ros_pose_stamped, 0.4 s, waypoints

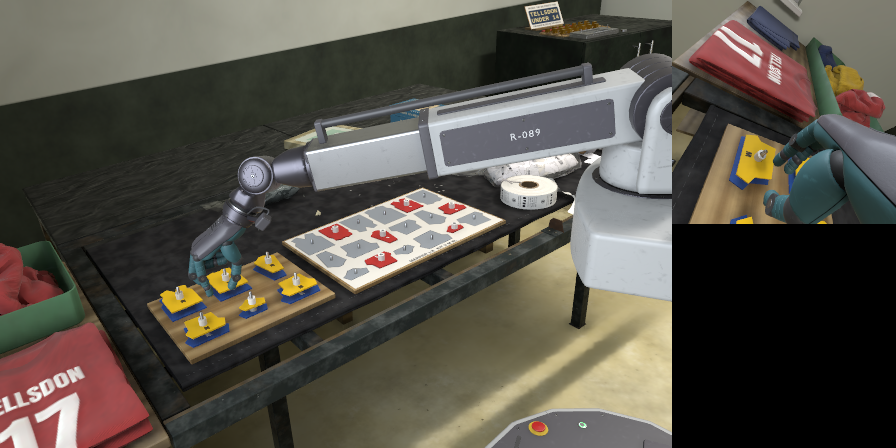R 740 277 95, 0 -1 -100, 75 66 -1, 27, tips 15 26 122, 24 68 123, 6 69 123, -9 32 78, -18 32 70. Base. Camera 84 985 662, 43 -79 -44, -89 -45 -8
pose: {position: {x: 0.7403, y: 0.2768, z: 0.0951}, orientation: {x: -0.414, y: -0.910, z: 0.004, w: 0.001}}
gripper: {position: 0.0274}
thumb: {thumb_x: 0.0154, thumb_y: 0.0262, thumb_z: 0.1222}
index: {index_x: 0.0239, index_y: 0.0684, index_z: 0.1232}
middle: {middle_x: 0.0062, middle_y: 0.0689, middle_z: 0.1225}
ring: {ring_x: -0.0086, ring_y: 0.0315, ring_z: 0.0783}
little: {little_x: -0.0181, little_y: 0.0323, little_z: 0.0702}
base: {forward: 0.0000, left: 0.0000, turn_left: 0.000}

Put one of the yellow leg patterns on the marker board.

pose: {position: {x: 0.7616, y: 0.3228, z: 0.0820}, orientation: {x: -0.414, y: -0.910, z: 0.000, w: -0.001}}
gripper: {position: 0.0278}
thumb: {thumb_x: 0.0153, thumb_y: 0.0259, thumb_z: 0.1221}
index: {index_x: 0.0239, index_y: 0.0692, index_z: 0.1232}
middle: {middle_x: 0.0062, middle_y: 0.0693, middle_z: 0.1226}
ring: {ring_x: -0.0088, ring_y: 0.0308, ring_z: 0.0771}
little: {little_x: -0.0178, little_y: 0.0325, little_z: 0.0705}
base: {forward: 0.0001, left: -0.0001, turn_left: 0.001}
